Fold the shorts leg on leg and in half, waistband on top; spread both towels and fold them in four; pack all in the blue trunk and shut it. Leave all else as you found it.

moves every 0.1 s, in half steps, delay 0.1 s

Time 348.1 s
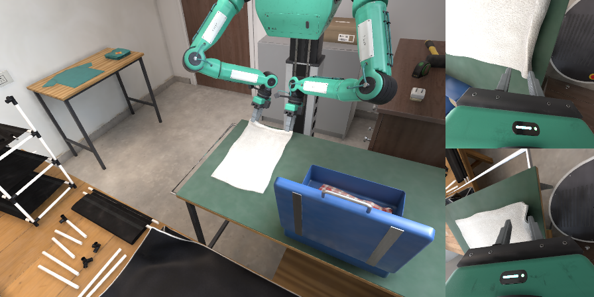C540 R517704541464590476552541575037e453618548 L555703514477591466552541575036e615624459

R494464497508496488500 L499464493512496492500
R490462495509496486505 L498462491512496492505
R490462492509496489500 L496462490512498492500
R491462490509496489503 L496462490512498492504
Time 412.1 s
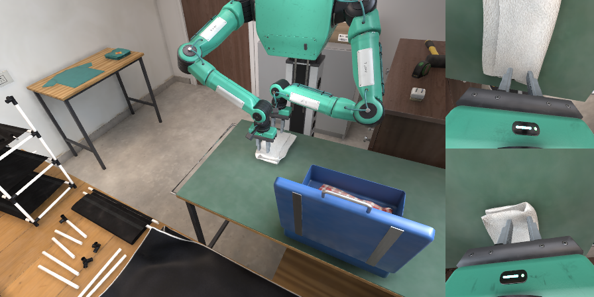C540 R522705483502600504413500549033e452607526 L542704516494599490413500549031e618653465

R494468500 L500472500501508499500
R489468499 L500474500503514497507
R479466500499500501500 L496474493506520495500e490474477
R466466501 L494474487509524495503e490468471
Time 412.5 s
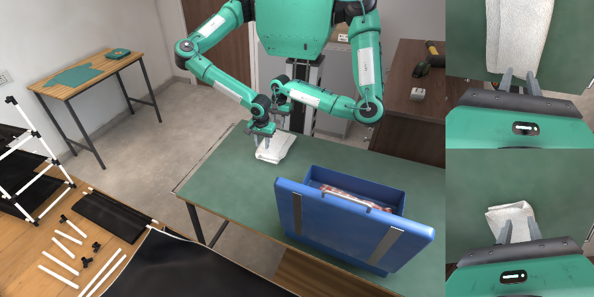C540 R520698483502600504413500549035e450602527 L542698516495599491415500553038e617651463

R453464499496500501500 L490476480509526495500
R445464499 L487476477509528495503
R440466503499502501500 L487478474509528495500
R440470506499502501500 L489480473510528493500
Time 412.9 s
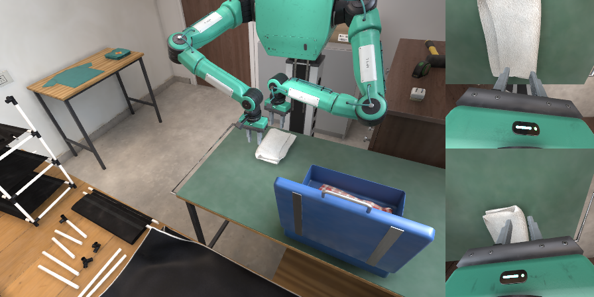C540 R511691483502600502413500549035e443596532 L539693511498600498427500568044e615644457

R440472508497502503500 L487484471509528495500
R443474511 L487488471507528496505
R451480517499500501500 L489492473506530497500
R458484519 L487492471504534499500
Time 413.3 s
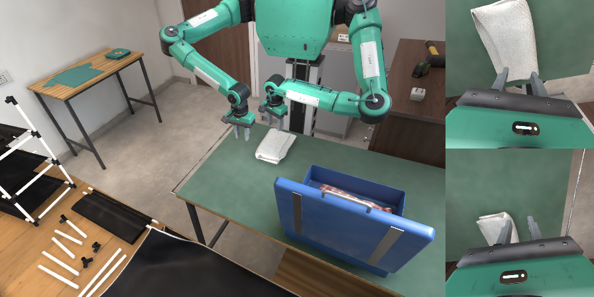C540 R498685484501600501414500550035e435591540 L537690505502600504443497582049e614638453

R464486522499502501500e479486530 L487492471506536500500
R465488524e482484527 L486492470506536500505
R465488524500502500500 L486494467506534500500
R465488521 L487494468504534502500
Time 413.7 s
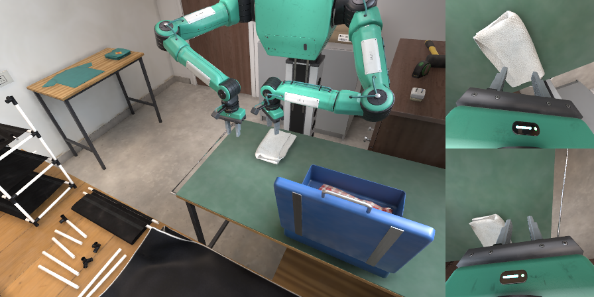C540 R490682488500600500414500551035e430588548 L533689499504600508466494594054e613633450

R466490522500502500500 L487494468504536502500
R466490522 L487494468504536502504
R465490524501502501500 L487496468506534500500
R465490524 L489498470506534500500e491476490
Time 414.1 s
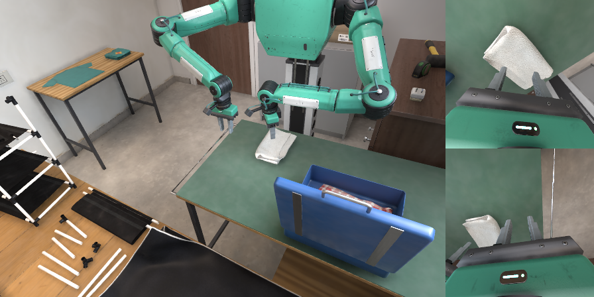C540 R482680493500600499414501552035e425586556 L530688491505599510492491599058e612628447

R466492522500502500500 L489498473506534503500
R466492522 L490500474506532503504
R466492522500502500500 L491504476504530502500
R466494522 L490508477503530503500
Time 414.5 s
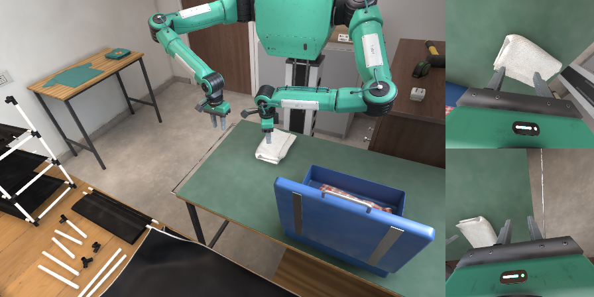C540 R474678498500600500415500553035e422584564 L527688485507599513517486598062e611624446

R468496521 L491512478504528504500
R469496520500502500500 L492516480506526503503
R474496519 L495518483504524502500
R478496515 L495516486503520503500
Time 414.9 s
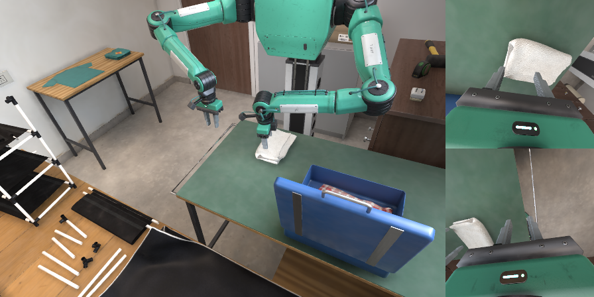C540 R467678502501600500416501554035e419584572 L525690480508599514538484591065e610623446

R484496512 L496512490501514501500
R490498509e498492504 L499508493501510501500
R494498505e500494500
hold
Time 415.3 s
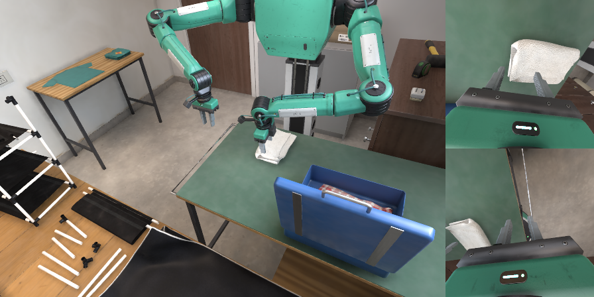C540 R463677505501600500416501554035e418583576 L524693478509598515548482586065e608624446

R501498501501502501500
hold
hold
L503504500
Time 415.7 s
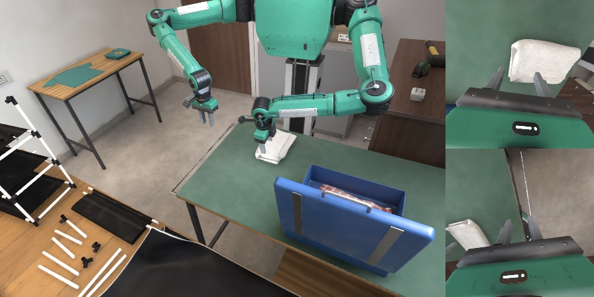C540 R462677505500600500416500555035e418582576 L524694477509598515549483585065e609624446

R504498502 L504510502
L506516500500502500500
L507522499
L506524497
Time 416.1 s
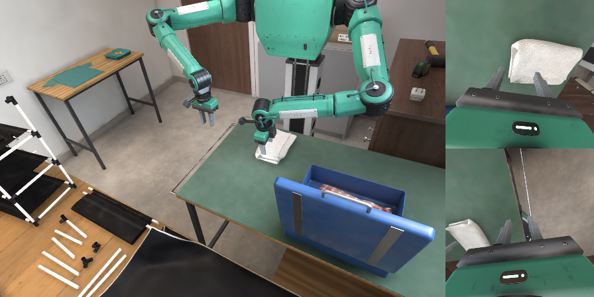C540 R462677505500600500416500555035e418582576 L524696477509598515549483585065e609625446

L504526499
L504526499
L506526500
L506526500
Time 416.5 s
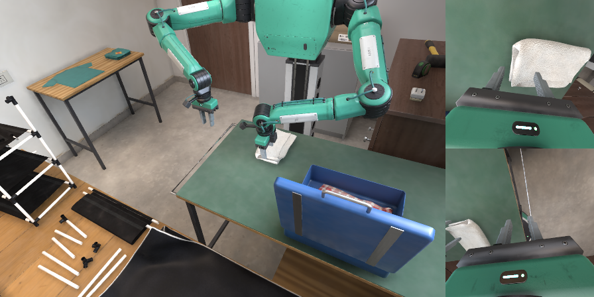C540 R462677505500600500416500555035e418582576 L525702477509598515550483585065e609627448

L503526500
L503524500
L503524500
L501520501
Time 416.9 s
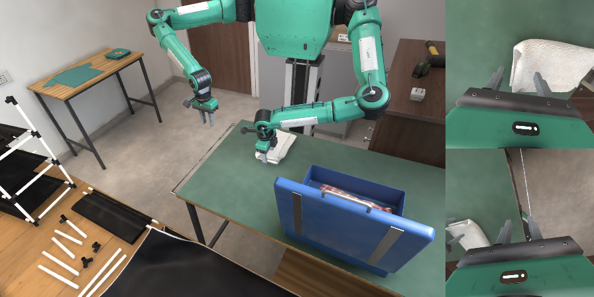C540 R462677505500600500416500555035e418582576 L525707477509598515550482585065e609630449

L501512501
L501504501
hold
hold
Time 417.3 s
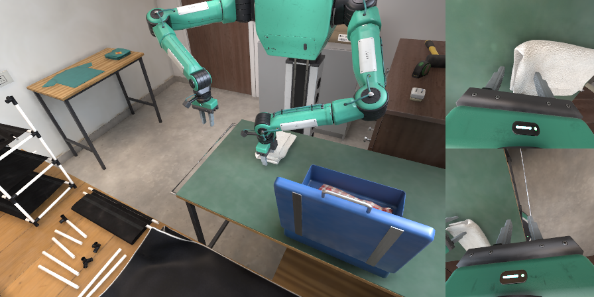C540 R462677505500600500416500555035e418582576 L525711477509598515550482585065e609632450

L503500500
L503502500
L501506501
L503506503
L503506503
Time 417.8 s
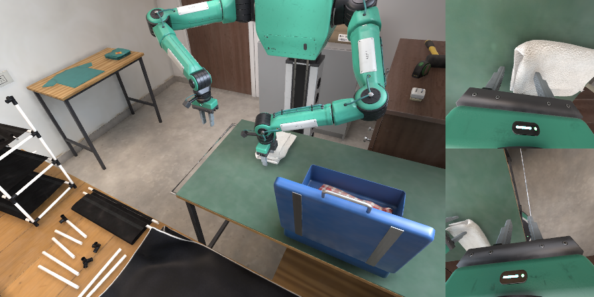C540 R462677505500600500416500555035e418582576 L525711477509598515549482585065e609632450

hold
L503504503
hold
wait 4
L504504504500500500495
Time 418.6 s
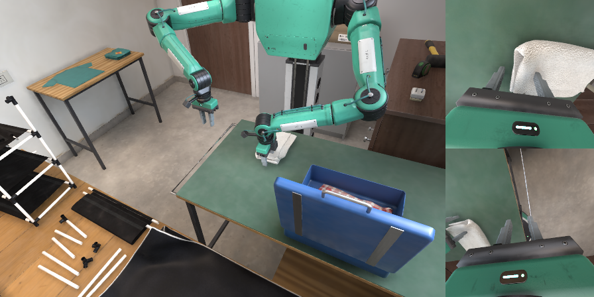C540 R462677505500600500416500555035e418582576 L525712477508599515549483585065e609632450

L505504506
L505504506501500499494
L505504509503500497500
L505504509504500496493
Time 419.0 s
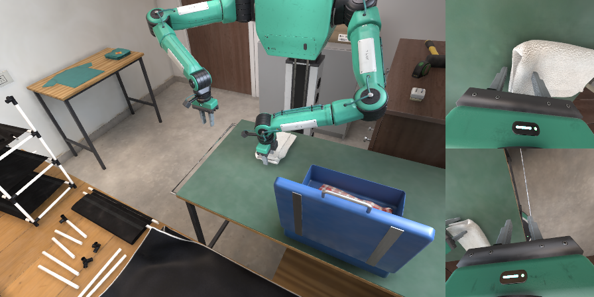C540 R462677505500600500416500555035e418582576 L526712477509598516549482585054e609632450

L508504512504502496500
L508502509506500497492
L507504510506500497500
L507504507507500496495
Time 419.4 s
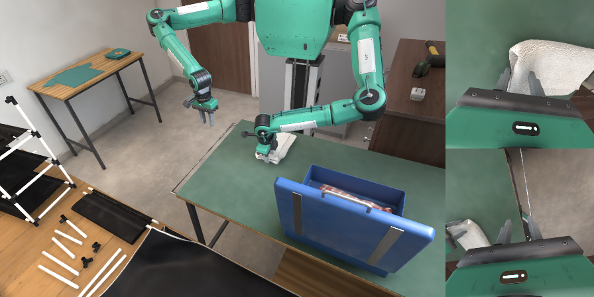C540 R462677505500600500416500555035e418582576 L527712479512597519549477584040e609633451

L507504510509500495500
L508504509509500495493
L508504512510500493500
L508502509510500493495
